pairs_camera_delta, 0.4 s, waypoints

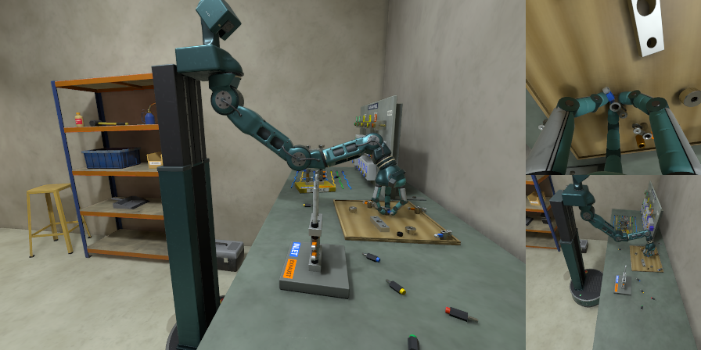R 443 124 883, 4 98 21, -61 -14 78, 18, tips 0 -17 152, 16 9 152, -15 8 152. Base. Camera 342, -3 -98 -20

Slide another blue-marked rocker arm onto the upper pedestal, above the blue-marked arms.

position x=-9 y=+1 z=-1 rotation rx=+0.6 ry=+16.5 rz=+3.6 grip=-14 thumb thumb_x=+0 thumb_y=+1 thumb_z=-1 index index_x=-3 index_y=-1 index_z=-2 middle middle_x=+3 middle_y=-1 middle_z=+0 | base forward=+0 left=+0 turn_left=+0.0
